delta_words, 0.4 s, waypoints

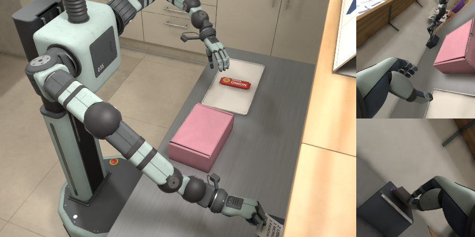R 210 844 486, 60 76 -24, 71 -65 -29, 0, tips 13 35 104, 14 44 105, 5 37 62, -9 34 55. L 139 786 1109, 19 91 -38, -40 43 81, 62, tips 13 -2 105, 18 -76 105, 3 -77 105, -11 -77 102. Base. Camera 1779, -1 69 72, 100 1 0

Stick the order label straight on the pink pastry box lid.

R left 4 up 63 away 2 open 1t501512495i502489495m500500496r500500497 L right 0 close 1t500500500i500500500m500500500r500500500 B500500500
